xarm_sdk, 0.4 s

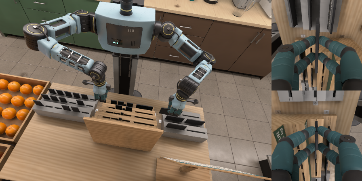R 399 -86 1003, 0 0 -100, -100 6 0, 0, tips 19 -9 131, 19 8 131, -19 8 131, -19 -8 131. L 451 312 1033, 1 -2 -100, 100 -6 1, 0, tips 19 9 130, 19 -8 131, -19 -8 131, -19 8 131. Base. Camera 858 76 1754, -58 3 -82, -8 99 9
right.set_servo_cartesian([398.8, -86.0, 1002.7, -180.0, -0.2, -93.4])
right.set_gripper_position(2)
right.move_thumb(18.6, -8.6, 130.5)
right.move_index(18.6, 7.9, 131.2)
right.move_middle(-18.6, 8.2, 130.7)
right.move_ring(-18.6, -8.3, 130.7)
left.set_servo_cartesian([451.5, 312.2, 1033.3, 179.6, 1.4, 86.5])
left.set_gripper_position(4)
left.move_thumb(18.6, 9.1, 130.1)
left.move_index(18.6, -7.6, 130.5)
left.move_middle(-18.6, -8.1, 130.9)
left.move_ring(-18.6, 8.5, 130.6)
base.move(0.0, 0.0, 0.0)

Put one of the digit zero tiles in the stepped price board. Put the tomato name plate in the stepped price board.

right.set_servo_cartesian([395.7, -38.3, 981.2, -180.1, 0.1, -93.4])
right.set_gripper_position(0)
right.move_thumb(18.6, 3.0, 125.0)
right.move_index(18.6, -10.9, 121.0)
right.move_middle(-18.6, -9.4, 121.1)
right.move_ring(-18.6, 10.0, 120.6)
left.set_servo_cartesian([418.0, 203.8, 997.2, 179.9, 2.8, 86.5])
left.set_gripper_position(3)
left.move_thumb(18.6, -1.9, 125.6)
left.move_index(18.6, 9.8, 122.0)
left.move_middle(-18.6, 10.2, 121.4)
left.move_ring(-18.6, -9.7, 121.1)
